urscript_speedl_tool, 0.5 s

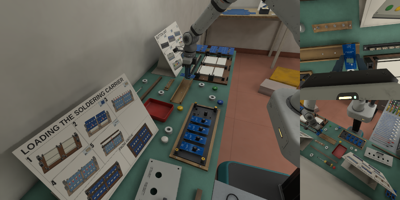R 203 504 898, 0 100 0, 44 0 90, 38. Base. Camera 1370, -4 61 79, 100 6 0

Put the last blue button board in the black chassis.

speedl(in_tool([-0.114, -0.189, -0.012, 0.00, 0.00, 0.00]), a=5)
rq_move(181)
set_base([0.000, 0.000, 0.000])
